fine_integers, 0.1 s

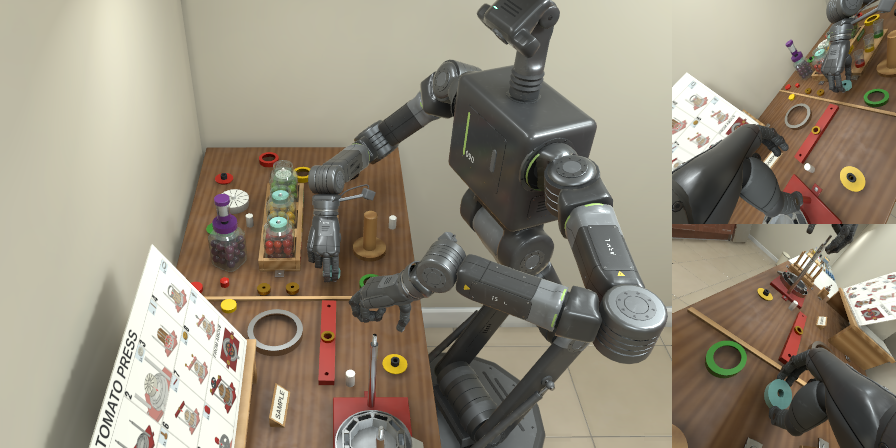R 379 -102 42, 0 0 -100, 39 92 0, 36, tips 15 21 124, 24 72 125, 6 72 125, -10 40 61, -21 40 55. L 398 231 206, 0 -1 -100, -70 72 -1, 60, tips 15 -9 124, 24 -85 125, 6 -85 125, -10 -40 66, -21 -39 59. Base. Camera 811 1061 1191, -28 -73 -63, -94 35 0
37924,-10203,4196,-6209,-30778,17,3563,1485,2132,12425,2357,7216,12544,622,7175,12497,-957,4027,6089,-2082,4034,5490,39796,23086,20613,11816,-29090,102,6036,1497,-935,12436,2394,-8492,12494,627,-8451,12521,-999,-4035,6569,-2109,-3913,5930,0,0,0

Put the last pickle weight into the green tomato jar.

38019,-13222,7758,-8591,-30195,26,2083,1589,3677,12127,2244,6250,12341,615,6507,12315,-960,4027,5888,-2085,4030,5289,39796,23091,20614,11816,-29088,93,6024,1501,-930,12434,2396,-8549,12518,630,-8433,12518,-1013,-4007,6547,-2051,-3865,5895,-1,5,-1
